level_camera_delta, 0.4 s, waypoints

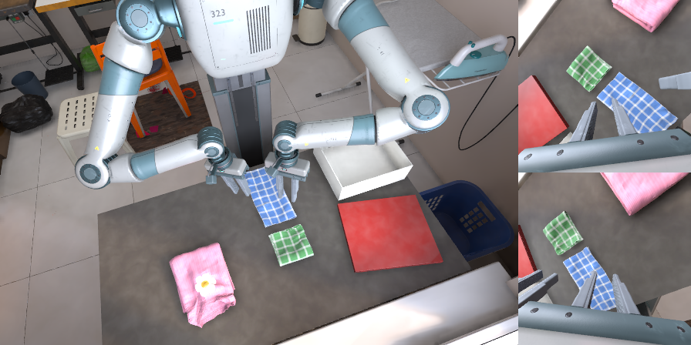R -122 926 511, 23 97 -7, -90 24 36, 37. L 34 922 483, 1 98 -19, -92 9 38, 35. Base. Camera 1048, -6 85 53, 100 7 0

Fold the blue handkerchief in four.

R500501530508525501500 L480526560498531506500 B500500500
